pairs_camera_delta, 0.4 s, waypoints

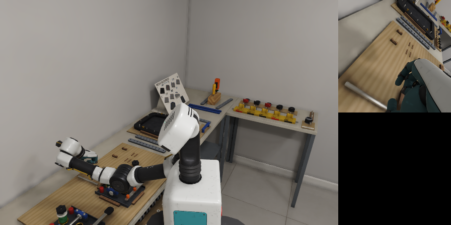R -436 297 1399, -2 91 41, 46 -36 81, 15, tips 17 25 107, 17 68 108, 6 43 74, -10 40 66, -21 39 60. Base. Camera 1773, 2 -91 -42

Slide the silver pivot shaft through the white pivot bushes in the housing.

position x=+1 y=+79 z=+36 rotation rx=+0.4 ry=+0.5 rz=+0.2 grip=+1 thumb thumb_x=+0 thumb_y=+0 thumb_z=+0 index index_x=+0 index_y=+0 index_z=+0 middle middle_x=+0 middle_y=+0 middle_z=+0 ring ring_x=+0 ring_y=+0 ring_z=+0 little little_x=+0 little_y=+0 little_z=+0 | base forward=+0 left=+0 turn_left=+0.0
